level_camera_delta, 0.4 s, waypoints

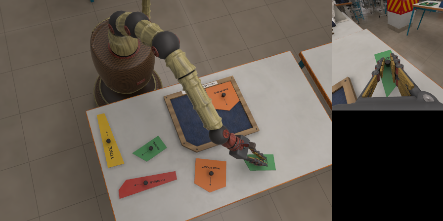R 498 1234 254, 80 54 -26, -31 0 -95, 18. Base. Camera 1346, 5 93 36, 100 -6 0

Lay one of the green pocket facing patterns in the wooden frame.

R492463551500529500483 B500500500
